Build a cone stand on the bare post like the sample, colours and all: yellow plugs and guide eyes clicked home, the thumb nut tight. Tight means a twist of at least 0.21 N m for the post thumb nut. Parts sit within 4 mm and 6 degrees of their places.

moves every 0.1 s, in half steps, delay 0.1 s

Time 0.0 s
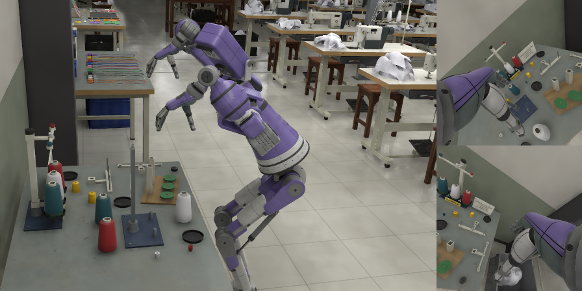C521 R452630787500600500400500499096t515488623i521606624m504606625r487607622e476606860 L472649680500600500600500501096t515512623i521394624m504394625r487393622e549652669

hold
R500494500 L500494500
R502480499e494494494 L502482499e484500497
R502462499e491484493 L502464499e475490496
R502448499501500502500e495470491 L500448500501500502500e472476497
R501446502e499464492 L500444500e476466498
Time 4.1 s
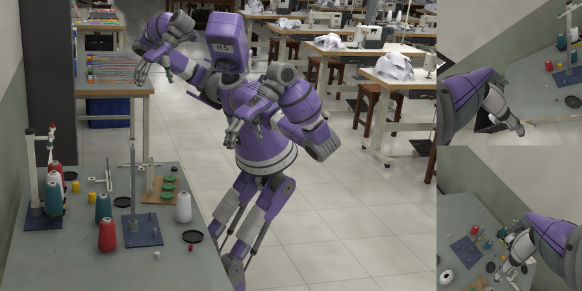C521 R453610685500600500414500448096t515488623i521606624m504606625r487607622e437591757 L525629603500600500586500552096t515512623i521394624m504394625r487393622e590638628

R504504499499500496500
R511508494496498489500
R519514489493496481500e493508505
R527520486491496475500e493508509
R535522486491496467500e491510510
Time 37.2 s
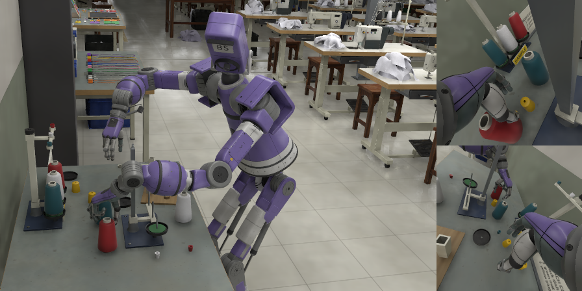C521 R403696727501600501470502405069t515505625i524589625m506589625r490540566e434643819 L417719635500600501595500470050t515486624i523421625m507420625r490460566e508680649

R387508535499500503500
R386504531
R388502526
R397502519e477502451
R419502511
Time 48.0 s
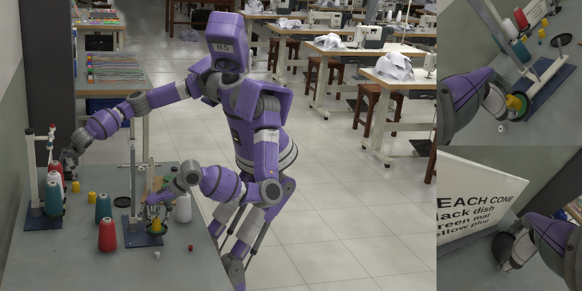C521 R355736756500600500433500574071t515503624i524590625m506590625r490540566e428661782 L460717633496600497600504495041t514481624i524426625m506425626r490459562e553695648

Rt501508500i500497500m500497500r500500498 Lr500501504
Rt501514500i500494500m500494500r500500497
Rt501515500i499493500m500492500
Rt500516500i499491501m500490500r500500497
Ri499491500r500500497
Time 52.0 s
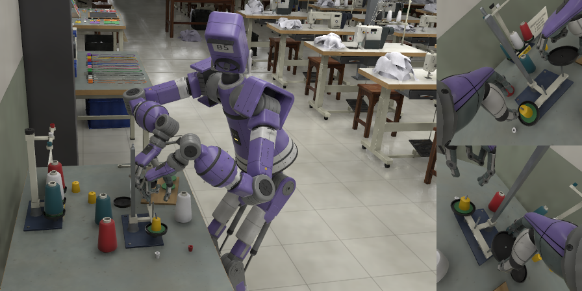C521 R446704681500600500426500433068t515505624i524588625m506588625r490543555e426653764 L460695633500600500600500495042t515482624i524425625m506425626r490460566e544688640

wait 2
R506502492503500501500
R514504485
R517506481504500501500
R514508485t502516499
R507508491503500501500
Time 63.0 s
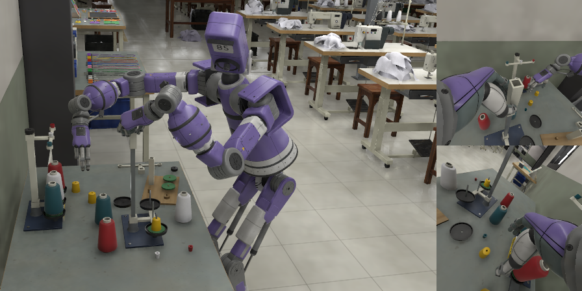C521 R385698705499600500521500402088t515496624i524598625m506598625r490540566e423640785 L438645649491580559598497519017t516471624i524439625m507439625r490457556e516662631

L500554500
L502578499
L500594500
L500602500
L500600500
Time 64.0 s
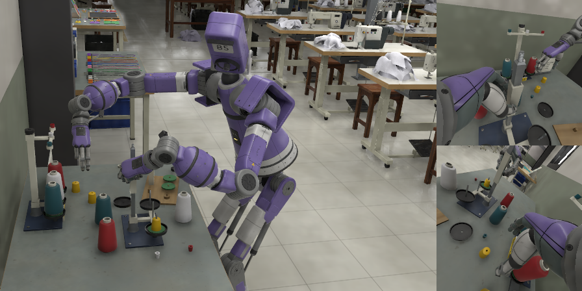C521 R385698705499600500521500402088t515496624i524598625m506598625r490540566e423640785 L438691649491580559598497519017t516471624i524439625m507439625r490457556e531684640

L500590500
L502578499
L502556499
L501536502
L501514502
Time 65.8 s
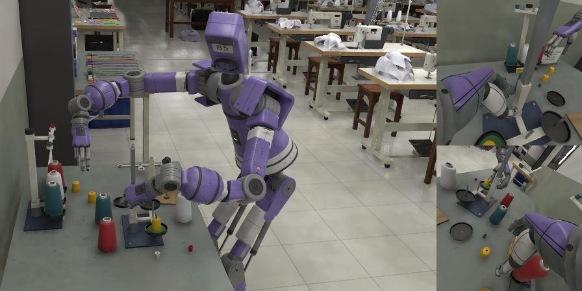C521 R385698705499600500521500402088t515496624i524598625m506598625r490540566e423640785 L447704641491580559598497519039t515481624i524426626m507426625r490459560e542688640

L608486520502504499500r500501505e603508504
L601490541503506501500
L592490563503508501500r500500502
L575488582502508499500
L551488597502508499500
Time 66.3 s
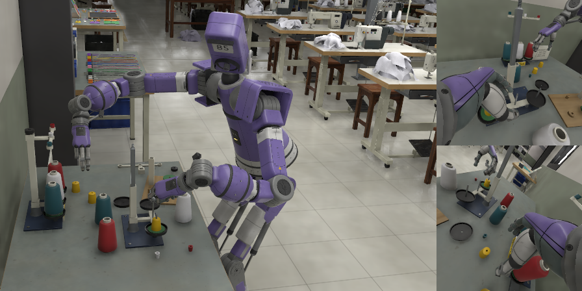C521 R385698705499600500521500402088t515496624i524598625m506598625r490540566e423640785 L470701651492580560599498516043t515482624i524424626m507424625r490460566e566689643

L529492608502508499500
L503498611503508501500
L484504613e476534534
L466510609501506502500e452540538
L454514605501508502500e437540539
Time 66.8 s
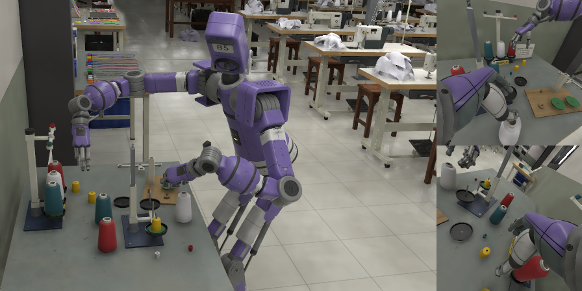C521 R385698705499600500521500402088t515496624i524598625m506598625r490540566e423640785 L472701681495579561599498510043t515482624i524424626m507424625r490460566e565695651

L447518599501508502500e430538541
L442522594501506502500
L439524593501506502500
L437526594501506502500
L439530593501506502500
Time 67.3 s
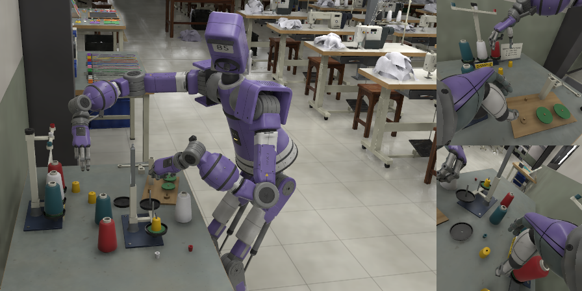C521 R385698705499600500521500402088t515496624i524598625m506598625r490540566e423640785 L459706703498579561600499504043t515482624i524424626m507424625r490460566e547704663

L441532592501506502500
L449534592501506502500
L457536589501504502500e457504534
L473530569501502502500e470494504
L487522543501502502500e481492488
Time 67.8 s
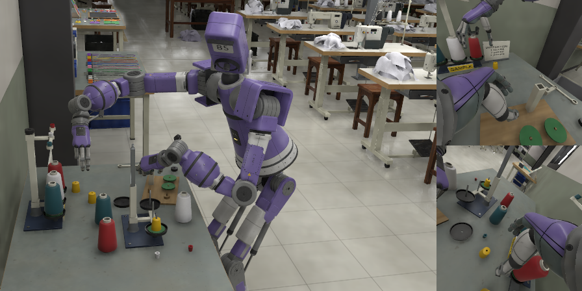C521 R385698705499600500521500402088t515496624i524598625m506598625r490540566e423640785 L445714726501579561600500499043t515482624i524424626m507424625r490460566e534706672

L496512520e492494490
hold
hold
hold
hold
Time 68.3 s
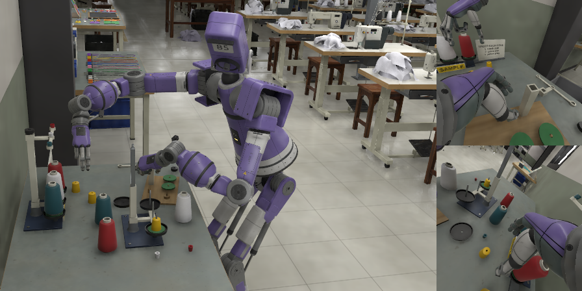C521 R385698705499600500521500402088t515496624i524598625m506598625r490540566e423640785 L445716730501579562600501498043t515482624i524424626m507424625r490460566e533705671

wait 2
L502512518t500495500i500506500m499505500
L502522537499498498500e499504515
L503528550t500495500i500506500m500505500e494504513
L502524548500498500500t500496500i500506500m500505500e494504515
L502520537t499496500i500506500m500505500
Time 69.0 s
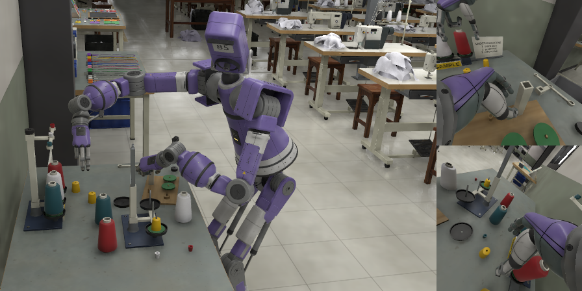C521 R385698705499600500521500402088t515496624i524598625m506598625r490540566e423640785 L445720737501579561600500499032t516477624i524430626m506430625r490460566e532706674

L501512527t499496500i500506500m500505500
Lt500496500i500506500m500505500
Lt500496500i500506500m500505500
Lt500495500i500506500m500506500
Lt500500499i500502500m500506500
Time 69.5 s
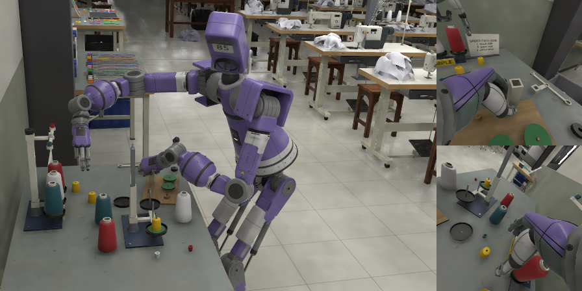C521 R385698705499600500521500402088t515496624i524598625m506598625r490540566e423640785 L445722742500579562600500499019t515473625i524439626m506438626r490460566e532707676

Lt501492498i499505498m500503498r500500499
Lt502483495i498508497m500506496r500500497
Lt502476493i498511496m499508495
Lm499509496r500500497
L500492500i498512496m499510496r500500497
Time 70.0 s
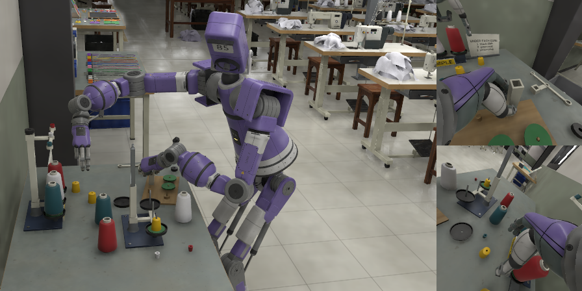C521 R385698705499600500521500402088t515496624i524598625m506598625r490540566e423640785 L445722742500579562600500499017t515471624i524440626m506439625r490460563e532707676

L500480500
L499464498r500500497
L500454494
L500440483500498500500r500499497
L499422466500496500500e467476454
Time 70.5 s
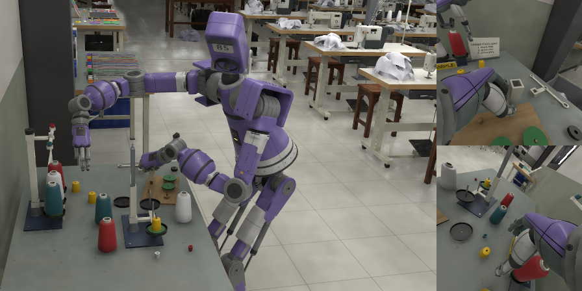C521 R385698705499600500521500402088t515496624i524598625m506598625r490540566e423640785 L445715741500579562600500500017t515471624i523440626m506439625r490460559e530706675

L498410452500496500500e460466440
L499404443499496498500m500509496r500499498e459464444
L501402442499496498500
L500398439500494500500
L498402439500494500500r500499499
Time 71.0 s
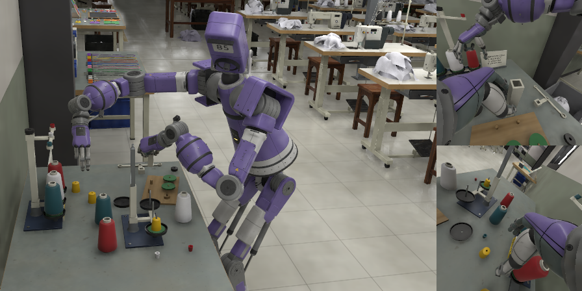C521 R385698705499600500521500402088t515496624i524598625m506598625r490540566e423640785 L445691728498579561600500504017t515471624i523440626m506439625r490458556e520697663

L499404437500496500500
L500402434500496500500
L500404434500496500500
L500406432500494500500
L500408428499494498500
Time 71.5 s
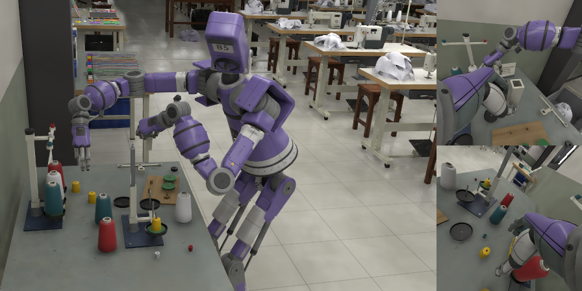C521 R385698705499600500521500402088t515496624i524598625m506598625r490540566e423640785 L445667712494579561600500509017t515471624i523440626m506439625r490457555e510685653

L501414423499494498500
L501418417500496500500e493434443
L498426410500496500500e511432433
L496436402500494500500e518440441
L494448396500494500500
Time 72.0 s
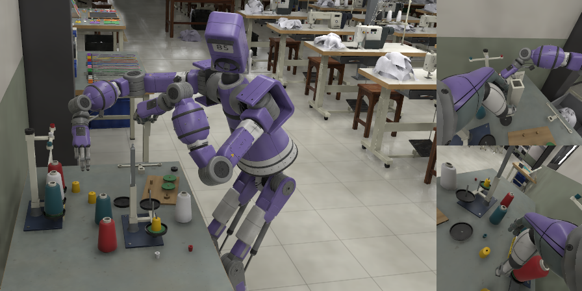C521 R385698705499600500521500402088t515496624i524598625m506598625r490540566e423640785 L445646691492579561599500513017t515471624i523440626m506439625r490457555e509669639

L492460391500494500500
L489472388500494500500
L486480386500494500500
L485488389500494500500
L483492391500494500500
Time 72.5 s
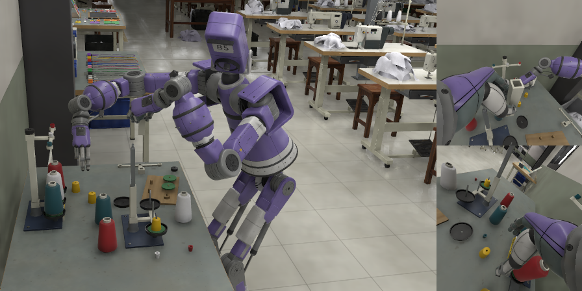C521 R385698705499600500521500402088t515496624i524598625m506598625r490540566e423640785 L442637660489579561598499519017t515471624i523440626m506439625r490457555e514661631

L485498408500494500500
L490500434
L493502462
L497502484498498501500
hold
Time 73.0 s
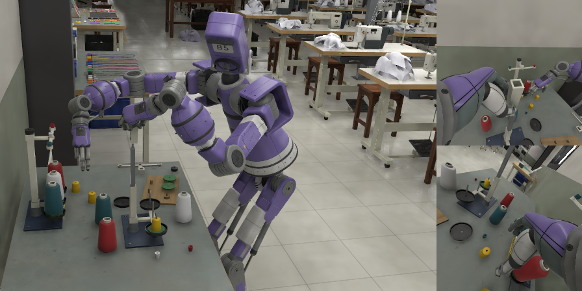C521 R385698705499600500521500402088t515496624i524598625m506598625r490540566e423640785 L439637644487579561598499521017t515471624i523440626m506439625r490457555e516657629

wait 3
Lt503478493
hold
hold
L497500510501496497500
L495502521503494497500
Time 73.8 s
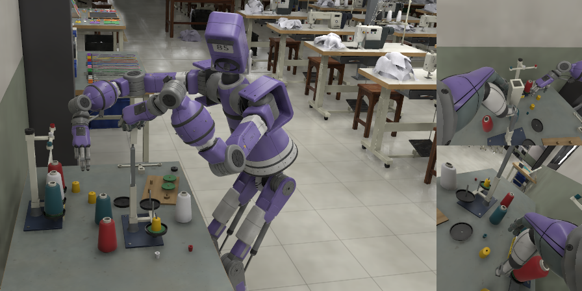C521 R385698705499600500521500402088t515496624i524598625m506598625r490540566e423640785 L439637645487579560597499523017t515471624i523440626m506439625r490457555e516657629

L493506523505494496500
L493508517505494496500
L496508512
L496508508501498497500
L499516504
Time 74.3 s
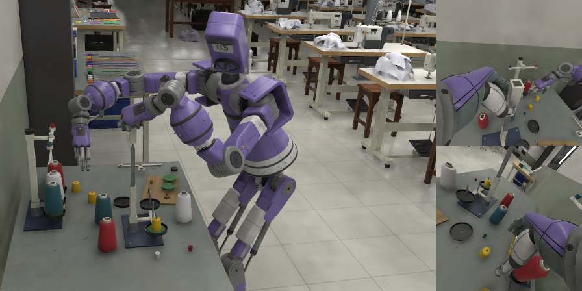C521 R385698705499600500521500402088t515496624i524598625m506598625r490540566e423640785 L438639649486577562596496527017t515471624i523440626m506439625r490457555e515659630

L501524502
L500526500
L499524498
L499528498
L500536500
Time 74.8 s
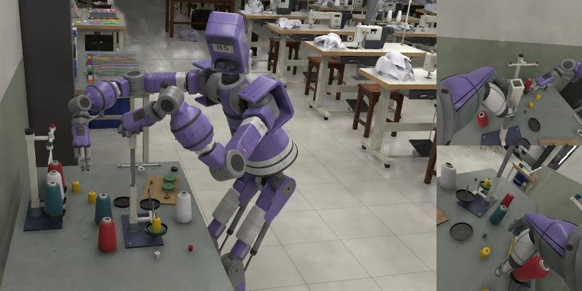C521 R385698705499600500521500402088t515496624i524598625m506598625r490540566e423640785 L438646649487577562596495527017t515471624i523440626m506439625r490457555e517663631

L500558500
L500580500
L500596500
L502600499
L502594499
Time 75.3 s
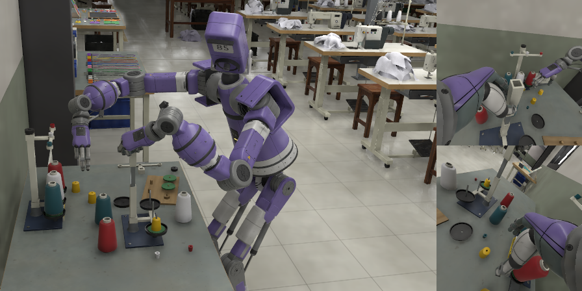C521 R385698705499600500521500402088t515496624i524598625m506598625r490540566e423640785 L438665649487577562596495527017t515471624i523440626m506439625r490457555e525675634

L500582500
L500560500
L500536500
L500514500
hold
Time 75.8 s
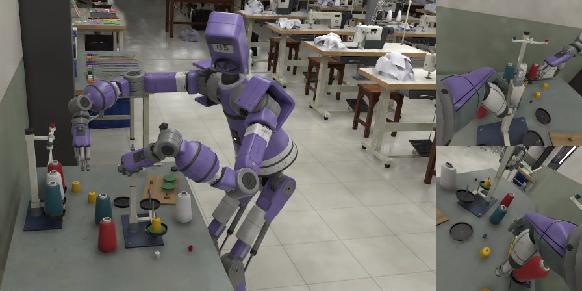C521 R385698705499600500521500402088t515496624i524598625m506598625r490540566e423640785 L438679649487577562596495527017t515471624i523440626m506439625r490457555e530681637

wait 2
Lt502488497i499506498m500504498
L501498497t501500500i500501500m500501500
Lt500501500i500499500m500499500
L502496495t500502500i500498500m500499500
L504494488t500502500i500498500m500498500
L505486479t500502500i500498500m500497500
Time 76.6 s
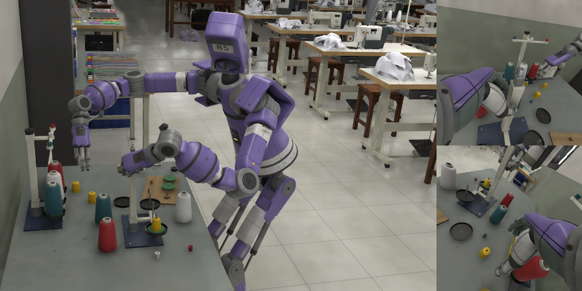C521 R385698705499600500521500402088t515496624i524598625m506598625r490540566e423640785 L438678648487577562596495527022t515474625i524438626m507437626r490457555e530680637

L501470478t500507500i500490500m500491500r500501504
L493450486498498501500t500512500i500485499m500487500r500501505
L481422500493494498500t500516500i500482499m500483500r500501505
L472402516489488498500t500517500i500482500m500483500r500501506
L464396531486484496500t500518500i500482500m500482500r500501505
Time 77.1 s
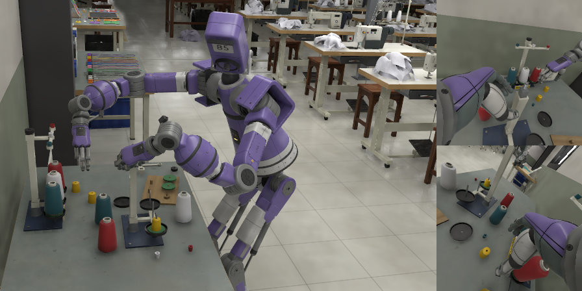C521 R385698705499600500521500402088t515496624i524598625m506598625r490540566e423640785 L435663646485580558595496531057t515490625i524418626m507418626r490459562e523672633

L459406548483482495500t500518500i500482500m500482500r500501504
L455432571481480494500i500489500
L455464590481480494500t500505499i500494499m500493499
L462510598482480491500r500500501
L471544593482480491500i500499500
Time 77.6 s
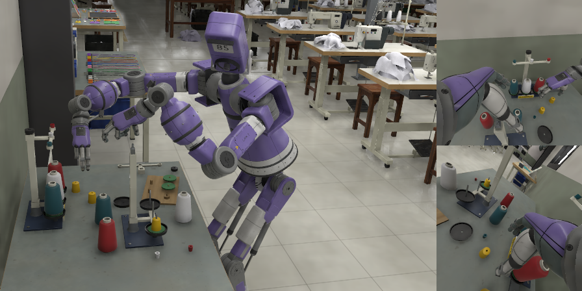C521 R385698705499600500521500402088t515496624i524598625m506598625r490540566e423640785 L425649661481588544589497546092t515507624i524401626m507400625r490460565e506661637

L480570588482480491500i500499500
L486582577483482493500
L495594570484482491500
L499600559484480491500
L504604554485480488500
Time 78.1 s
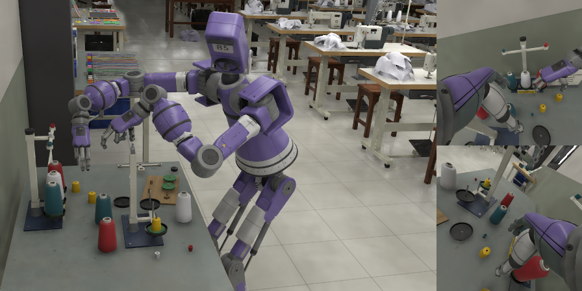C521 R385698705499600500521500402088t515496624i524598625m506598625r490540566e423640785 L421669681482595527579498561093t515507624i524399625m507399625r490460566e499669648

L506604549485480488500e492518526
L507606544485480488500e489496510
L509608537485480488500e484486508
L510610535487480486500e481506526
L512610534487480486500e484524546
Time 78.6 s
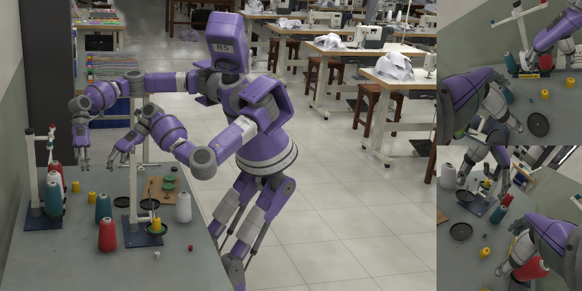C521 R385698705499600500521500402088t515496624i524598625m506598625r490540566e423640785 L423697692489599511567499574093t515507624i524399625m507399625r490460566e496671654

L511606532488482485500e489536555
L510602528489482487500e492536556
L507578521492486490500e494526544
L505552513494490494500
L502524506
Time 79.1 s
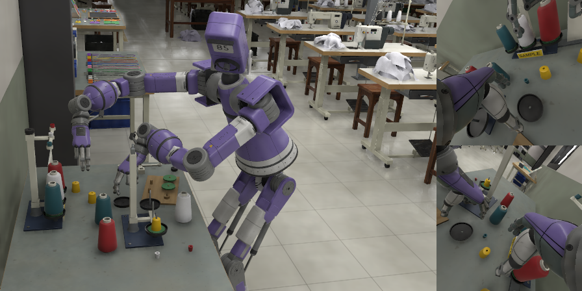C521 R385698705499600500521500402088t515496624i524598625m506598625r490540566e423640785 L426721698499600501555500584093t515507624i524399625m507399625r490460566e493678666

hold
hold
hold
hold
L491520505t500493500i500505500m500506500
L485542512
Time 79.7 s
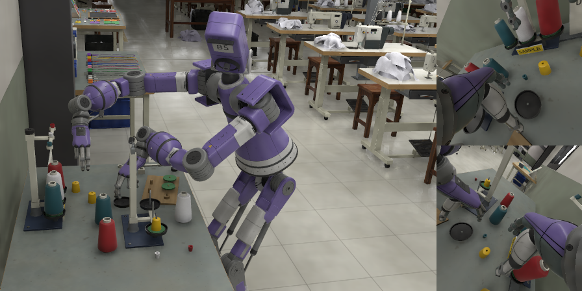C521 R385698705499600500521500402088t515496624i524598625m506598625r490540566e423640785 L426723699500600500554500584092t515507624i524400625m507399625r490460566e493679667

L482554515t500494500i500505500m500506500
L483550512500500500500t500494500i500505500m500506500e491502522
L486540509t500494500i500505500m500506500e488492513
L491526505t500494500i500505500m500505500e490490508
L494512502t500494500i500505500m500505500
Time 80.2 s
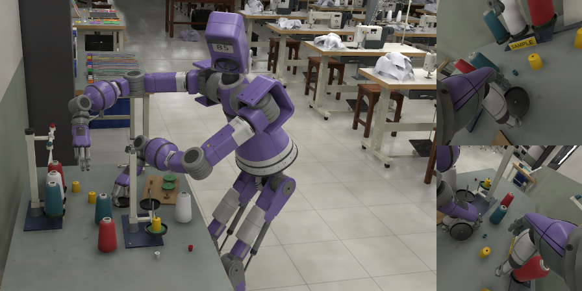C521 R385698705499600500521500402088t515496624i524598625m506598625r490540566e423640785 L422735701500600500554500584073t515497624i524409625m507409625r490460566e491679672

Lt501496500i500501500m500502500
Lt501490500i500503500m500504500r500500498
Lt501484500i500506501m500506500r500500497
Lt501483500i500507501m500507500
Lt500483500i499509501m499509500r500500497
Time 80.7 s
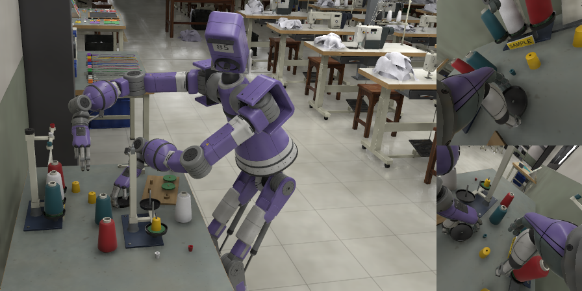C521 R385698705499600500521500402088t515496624i524598625m506598625r490540566e423640785 L422736702500600500554500584070t515495624i524409625m507410625r490460564e491679673

Li499509500r500500497
hold
Lm500509499r500500497
hold
hold
L502484499i500507500r500499497e492486490
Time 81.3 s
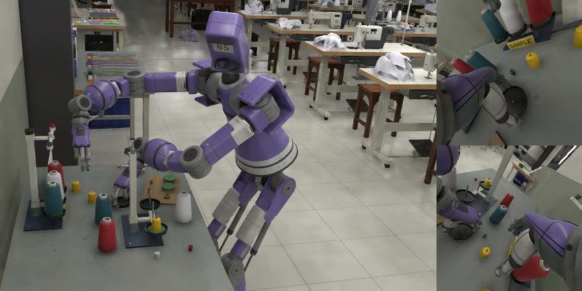C521 R385698705499600500521500402088t515496624i524598625m506598625r490540566e423640785 L422736702500600500554500584070t515495624i523410625m506411625r490459559e491679673

L506462498e488472477
L518432492e491468463
L535412486r500499499e502470451
L553406475e514476442
L565408467e517466433
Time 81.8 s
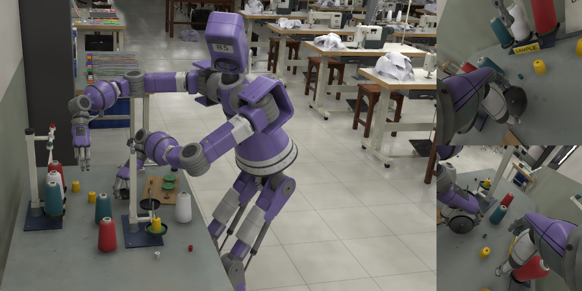C521 R385698705499600500521500402088t515496624i524598625m506598625r490540566e423640785 L427721700499600500554500584070t515495624i524410625m506411625r490458556e491672662

L572416456e517444420
L573424447e519422413
L576434433e529410407
L574446426e544408408
L571456412e562404409
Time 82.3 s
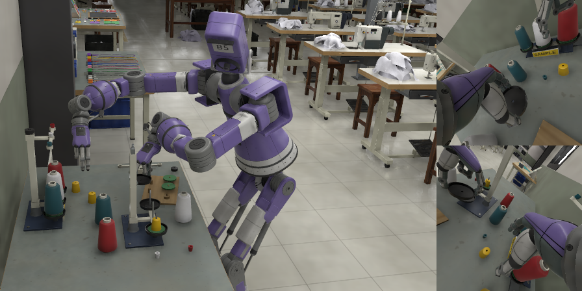C521 R385698705499600500521500402088t515496624i524598625m506598625r490540566e423640785 L447701684499600500554501584070t515495624i524410625m506411625r490458556e498654640

L565468406e577406416
L558480397e592420424
L547490393e606450434
L529510401e594482455
L510526414
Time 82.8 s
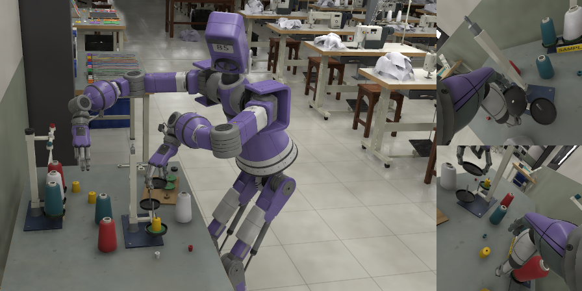C521 R385698705499600500521500402088t515496624i524598625m506598625r490540566e423640785 L459696661499600500554500584070t515495624i524410625m506411625r490458556e521638623

L497538444499500498500
L495538472
L496524495
hold
hold
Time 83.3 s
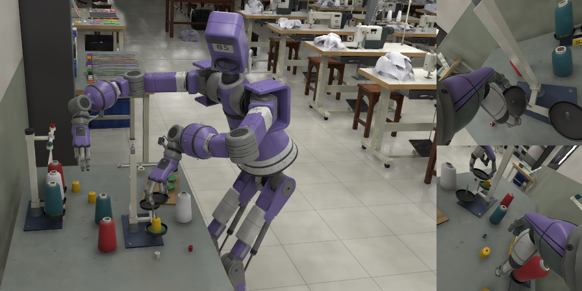C521 R385698705499600500521500402088t515496624i524598625m506598625r490540566e423640785 L459704652501600500554500584070t515495624i524410625m506411625r490458556e526641621

hold
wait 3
L491502505
L483504512501500497500
L481506513501500496500
L484508510
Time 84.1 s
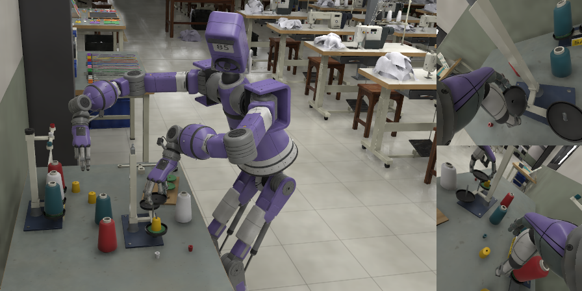C521 R385698705499600500521500402088t515496624i524598625m506598625r490540566e423640785 L457704653502600501554499584070t515495624i524410625m506411625r490458556e523641622

L489508506
L495510504
L499512503
L498518501
L500528500e493508505
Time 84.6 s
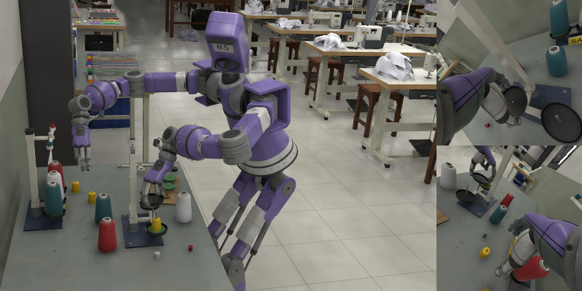C521 R385698705499600500521500402088t515496624i524598625m506598625r490540566e423640785 L455707654502600500554498584070t515495624i524410625m506411625r490458556e521643624

L500540500
L500556500500500500500
L500568500
L502560499
L500536500
